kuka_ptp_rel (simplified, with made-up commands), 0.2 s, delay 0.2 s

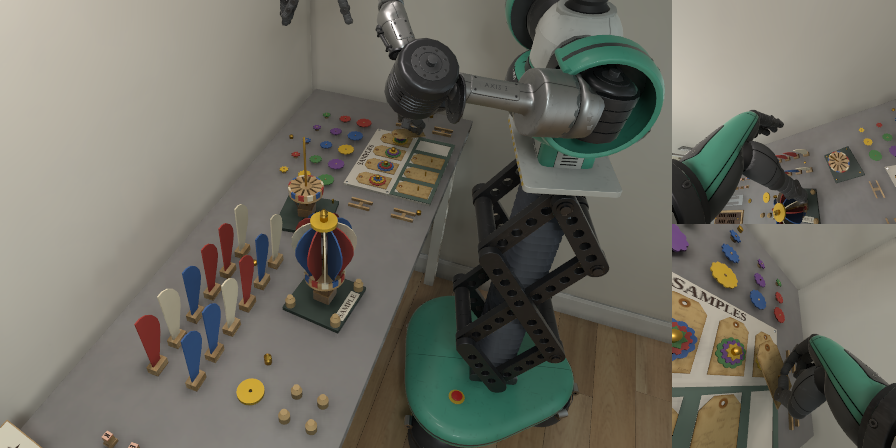R joints -29 19 0 123 -27 -81 50, 276 -385 60, -19 -29 -94, 73 -68 6, 0, tips 18 37 106, 19 52 108, 6 44 68, -10 42 60, -21 40 55. L joints 98 14 -61 87 59 -107 61, 499 -15 542, 0 0 -100, -100 0 0, 96, tips 15 12 123, 21 -106 124, 4 -106 125, -13 -107 122, -28 -104 102. Torso joints 373. Base. Camera 343 1046 975, 8 -73 -68, -99 -12 0

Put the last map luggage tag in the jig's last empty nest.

R: PTP_REL {A1 -1.24, A2 -2.72, A3 -0.29, A4 -0.12, A5 -3.03, A6 -4.31, A7 5.56}
R: GRIP(0.1)
L: PTP_REL {A1 0.05, A2 -0.04, A3 0.01, A4 -0.08, A5 0.01, A6 -0.01, A7 -0.04}
